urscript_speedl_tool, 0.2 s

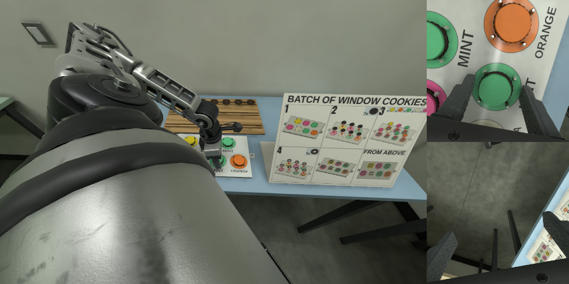R 306 99 -61, 0 100 0, -54 0 84, 110. L 19 469 315, 19 98 -1, -4 0 -100, 58. Base. Head 57 50. Camera 500, 0 77 64, 100 0 0

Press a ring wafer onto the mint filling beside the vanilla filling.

speedl(in_tool([0.000, 0.000, 0.000, 0.00, 0.00, 0.00]), a=5) # right
rq_move(0) # right
speedl(in_tool([0.007, -0.015, -0.039, 0.00, 0.00, 0.00]), a=5) # left
rq_move(122) # left
set_base([0.000, 0.000, 0.00])
set_head([0.00, 0.00])
